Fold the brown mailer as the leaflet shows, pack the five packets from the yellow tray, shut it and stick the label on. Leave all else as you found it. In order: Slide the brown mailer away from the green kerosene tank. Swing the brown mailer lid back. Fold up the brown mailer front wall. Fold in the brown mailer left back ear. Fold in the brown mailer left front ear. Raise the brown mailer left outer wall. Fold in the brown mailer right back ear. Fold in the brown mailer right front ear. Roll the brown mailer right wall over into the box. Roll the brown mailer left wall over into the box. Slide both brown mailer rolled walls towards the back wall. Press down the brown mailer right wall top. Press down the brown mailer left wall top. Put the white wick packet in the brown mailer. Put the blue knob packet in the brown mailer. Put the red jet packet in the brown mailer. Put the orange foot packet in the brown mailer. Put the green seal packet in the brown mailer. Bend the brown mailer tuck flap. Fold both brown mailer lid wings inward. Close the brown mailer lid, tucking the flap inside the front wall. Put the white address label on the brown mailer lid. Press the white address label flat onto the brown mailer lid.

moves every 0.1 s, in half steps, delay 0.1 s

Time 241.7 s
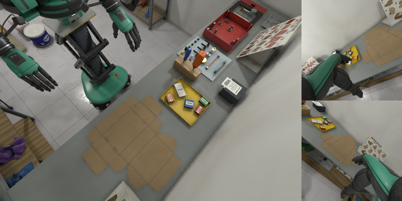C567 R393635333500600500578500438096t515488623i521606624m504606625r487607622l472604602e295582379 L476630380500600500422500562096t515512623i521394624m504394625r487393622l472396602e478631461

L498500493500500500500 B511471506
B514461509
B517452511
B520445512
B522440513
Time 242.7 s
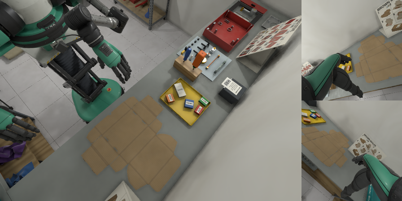C567 R388635281500600500583500444096t515488623i521606624m504606625r487607622l472604602e286582322 L466630334500600500417500556096t515512623i521394624m504394625r487393622l472396602e462631418

B517453510
B514461509
B511471506
B507482504
hold
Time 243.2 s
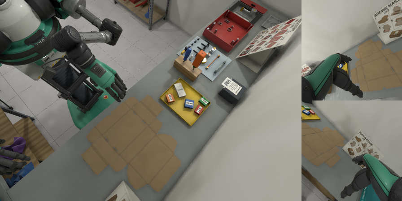C567 R386636259500600500585500447096t515488623i521606624m504606625r487607622l472604602e284582295 L463630315500600500415500553096t515512623i521394624m504394625r487393622l472396602e456631397

hold
hold
hold
hold
hold
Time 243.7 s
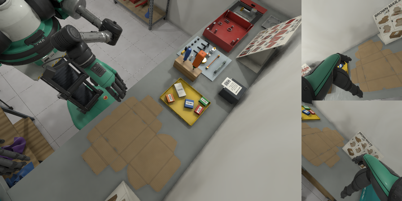C567 R387635260500600499585500447096t515488623i521606624m504606625r487607622l472604602e284582293 L463630316500600500415500553096t515512623i521394624m504394625r487393622l472396602e456631396

R501500498
R504498501497498500500
R511498499497496500500
R519498492496494499500
R526500487493492499500e516524470
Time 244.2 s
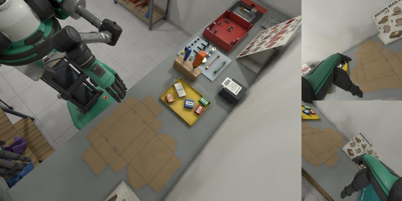C567 R388635259500600498586499449096t515488623i521606624m504606625r487607622l472604602e284583292 L463630315500600500415500553096t515512623i521394624m504394625r487393622l472396602e456631396

R534500483490490500500e523532462
R541498481488490499500e528536458
R548498482488490499500e534542453
R555496479487490497500e541550451
R560498476487490494500
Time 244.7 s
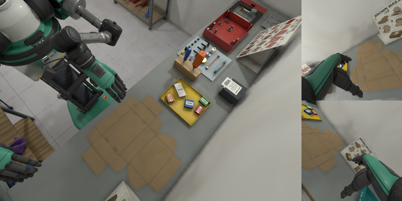C567 R399635254501599489590495457096t515488623i521606624m504606625r487607622l472604602e291591282 L463630315500600500415500553096t515512623i521394624m504394625r487393622l472396602e456631396

R564500474488492493500
R568500472486494492500
R568504472489496491500
R567506474490500490500
R565512472492504491500e570582479
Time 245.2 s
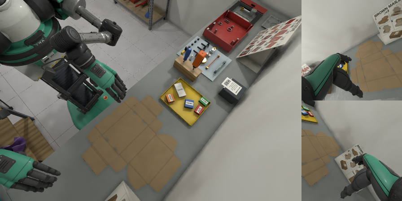C567 R416636246508598479592485463096t515488623i521606624m504606625r487607622l472604602e306609270 L463630315500600500415500553096t515512623i521394624m504394625r487393622l472396602e456631396

R562518473496508492500e576592488
R557528473501510493500e574596500
R550536476502512494500e573592511
R543548481505516497500e571590520
R538554484507518498500e569584529
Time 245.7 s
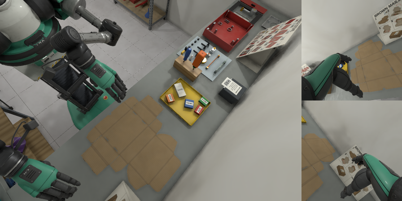C567 R432643239512597478587479455096t515488623i521606624m504606625r487607622l472604602e325632268 L463630315500600500415500553096t515512623i521394624m504394625r487393622l472396602e456631396

R533564490510518500500e567580538
R527570495512518504500e562572544
R520574503515518507500e558566549
R515574510517516508500e553558549
R512574517515514510500e547550550
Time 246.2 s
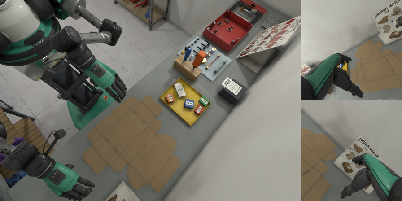C567 R439661238506599489579488439096t515488623i521606624m504606625r487607622l472604602e343652278 L463630315500600500415500553096t515512623i521394624m504394625r487393622l472396602e456631396

R509570520513512510500e540542549
R507562523513512510500e534534544
R503554522513510510500e529528538
R502544520509506507500e522522533
R502532517506504505500e516516525
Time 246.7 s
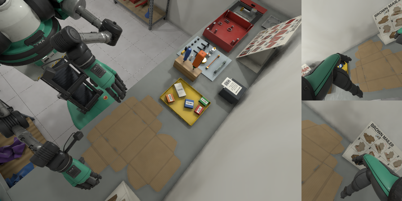C567 R440678244497600502572503431096t515488623i521606624m504606625r487607622l472604602e353663290 L463630315500600500415500553096t515512623i521394624m504394625r487393622l472396602e456631396

R501522511505504504500e510508516
R499512507503502502500e507504508
hold
hold
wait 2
R501528498 L537526509502504501500e520494536
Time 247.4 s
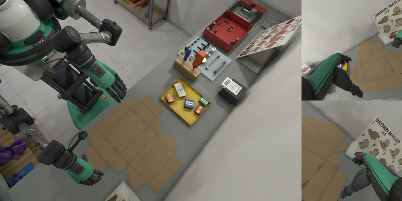C567 R440682246495600505571507430096t515488623i521606624m504606625r487607622l472604602e355666294 L463630315500600500415500553096t515512623i521394624m504394625r487393622l472396602e456631396

R504558495 L573552514502508501500e536490567
R505572497 L592566519502510504500e531500570
R507566498 L592566519502512504500
R502540497 L590564518500512503500
R498514499 L589564517500510503500
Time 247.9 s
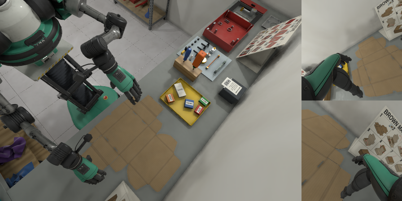C567 R441695245495600505571507430096t515488623i521606624m504606625r487607622l472604602e354668296 L480642318498600502419497559096t515512623i521394624m504394625r487393622l472396602e462631408

L589564517502510501500
L590564518502510501500
L590566518502510501500
L589568517500510503500
L578576514499508502500
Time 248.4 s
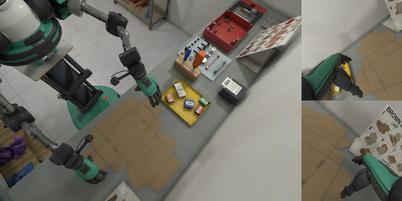C567 R441697245495600505571507430096t515488623i521606624m504606625r487607622l472604602e353668297 L506661324496600505426494567096t515512623i521394624m504394625r487393622l472396602e462635414

L567586509500508500500
L546598503
L527606498
L515612494
L508606493
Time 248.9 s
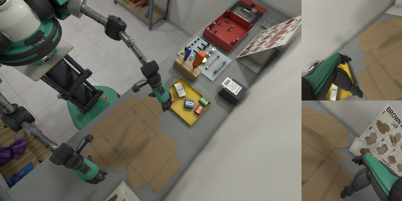C567 R441697245495600505571507430096t515488623i521606624m504606625r487607622l472604602e353668297 L519683325495600505429493570096t515512623i521394624m504394625r487393622l472396602e460639411

L504568495
hold
L500502500
hold
hold
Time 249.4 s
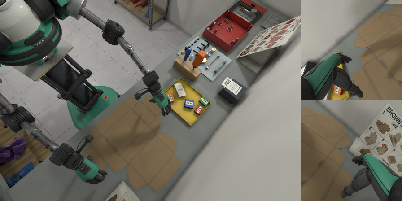C567 R441697245495600505571507430096t515488623i521606624m504606625r487607622l472604602e353668297 L520697324495600505429493570096t515512623i521394624m504394625r487393622l472396602e457642408

Le492508494
L500498500e484518488
Le481522482
Le479522481
Le478520480
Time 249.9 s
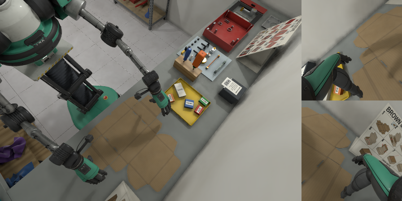C567 R441697245495600505571507430096t515488623i521606624m504606625r487607622l472604602e353668297 L520697325495600505429493570096t515512623i521394624m504394625r487393622l472396602e454645406

L500500500e477518477
L500500500e482516481
L500498500500500500500e490508490
hold
R500498500
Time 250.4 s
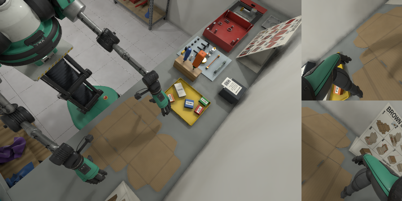C567 R441697245495600505571507430096t515488623i521606624m504606625r487607622l472604602e353668297 L520697324495600505429493570096t515512623i521394624m504394625r487393622l472396602e449649402

hold
hold
R500524500 L502524501
R501548498 L503546502
R503556500 L500554503
R503546500 L502546501
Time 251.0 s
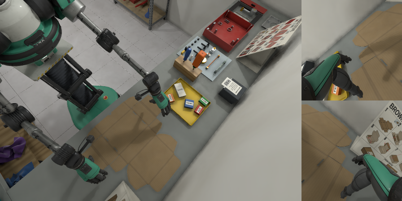C567 R441702245495600505571507430096t515488623i521606624m504606625r487607622l472604602e353669298 L520702325495600506429493570096t515512623i521394624m504394625r487393622l472396602e449650401

R502534501 L502536501
R500524500 L500524500498500499500
R500520500 L500518500
R499518502 L500518500
R500510500 L500510500
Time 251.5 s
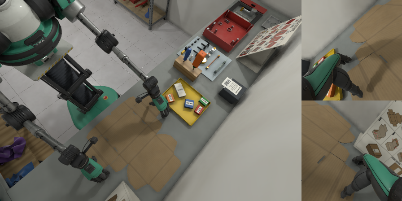C567 R441711245495600505571507430096t515488623i521606624m504606625r487607622l472604602e353670299 L520711325495600505429493570096t515512623i521394624m504394625r487393622l472396602e448650400

hold
hold
hold
hold
L501506498
L501508498
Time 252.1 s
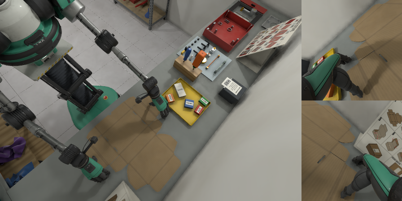C567 R442712245496600504571505430096t515488623i521606624m504606625r487607622l472604602e352670300 L520712325496600505429494570096t515512623i521394624m504394625r487393622l472396602e447650399

L500508500
hold
Rm501501501
hold
R497506500 L499506502
R490504510 L490502510m500499501
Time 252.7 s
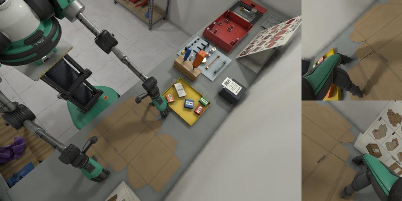C567 R441712245496600504571505430096t515488623i521606624m504606625r487607622l472604602e352670300 L520712325497600504429495570096t515512623i521394624m504394625r487393622l472396602e447650399

R478500521m500500501 L478500521m500499501
R467498532 L464498535
R459498539m500496501 L457498545500498503500e483548566
R455498544502498501500m500496501 L452498551m500502500e483544570
R454500545 L449500552502498501500m500502500e478538569
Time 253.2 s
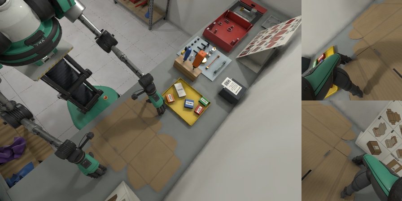C567 R436711251496600504571506430096t515488623i521606624m504608626r487607622l472604602e345673303 L514712331496600504429494570096t515512623i521394624m504392626r487393622l472396602e444660410

R455500544502498501500m500497500 L449502552e473536566
R455500544 L449502552500498503500m500502500e473530563
R454502545502498501500 L449502552m500502500
R456500546502496501500m499499500 L449502552503498502500
R457500545 L449502552503498502500m500502500
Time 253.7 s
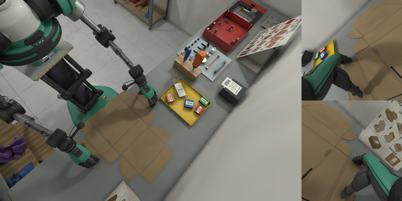C567 R422711264496600504573506432096t515488623i521606624m504606626r487607622l472604602e328677311 L500712346496600504427495569096t515512623i521394624m504393625r487393622l472396602e436670431

R455500544m499500500 L449504552
R457502542 L453504550500498503500m500503501
R461502540500498503500 L456502546m500503501
R464502535m500499500 L459502539
R468502528m501499500 L467504532
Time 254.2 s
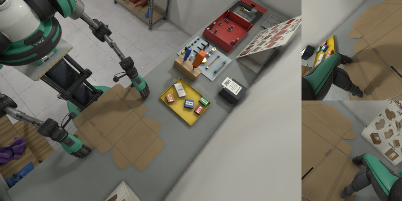C567 R411711275495600504574506433096t515488623i521606624m503607625r487607622l472604602e316676318 L487711358496600504426494567096t515512623i521394624m504393625r487393622l472396602e428672445

R482502516 L481504518
R493502505
hold
hold
R496500505 L495504506
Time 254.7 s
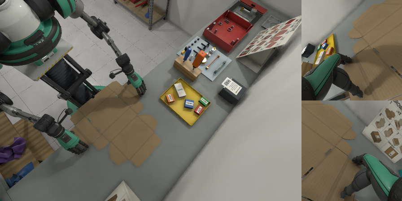C567 R408711278495600504574507433096t515488623i521606624m504607625r487607622l472604602e313676319 L484711361496600504426494567096t515512623i521394624m504394625r487393622l472396602e426672448

R491500508 L490504510
R489502511m500498500 L487504513m500503501
R490502510 L487504513
hold
R499500502
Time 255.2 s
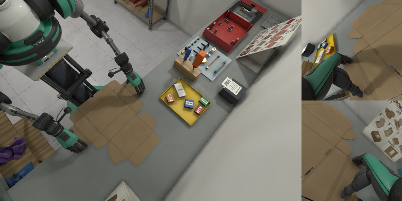C567 R406711280495600504574507433096t515488623i521606624m504607625r487607622l472604602e311675321 L482711363496600504426494567096t515512623i521394624m504393625r487393622l472396602e425672451

hold
Lm500503501
R501496498m500498501 L500498500
R508464486501500498500 L511466493502502501500
R518432471498498496500 L512436484500508500500
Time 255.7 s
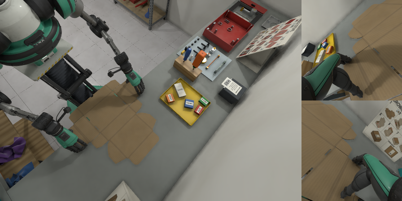C567 R406710280495600505574507433096t515488623i521606624m504605625r487607622l472604602e311675321 L481711363495600504427494568096t515512623i521394624m504395626r487393622l472396602e425672451

R529440457494486488500m500501500 L477446490496524499500m500499500
R534470448491476480500 L431480504491540498500m500498499
R534490448489470476500 L402500514490550497500
R534496448488468473500 L395506517488552496500
R535498446488468473500 L395508517488552496500
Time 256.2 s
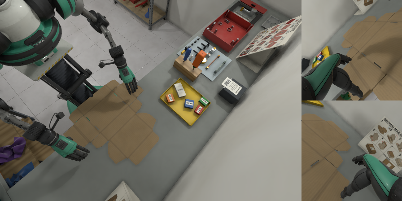C567 R415700268509600498585492447096t515488623i521606624m504606626r487607622l472604602e314674312 L468702363498600499450500587096t515512623i521394624m504394625r487393622l472396602e425670458

R536500445487468472500 L396510515490552497500
R536500445487468472500 L398510513488552499500
R533500445488468470500 L395510514488552499500
R533498445490468471500 L395510517488552499500
R531498445488472473500 L404510516490548497500
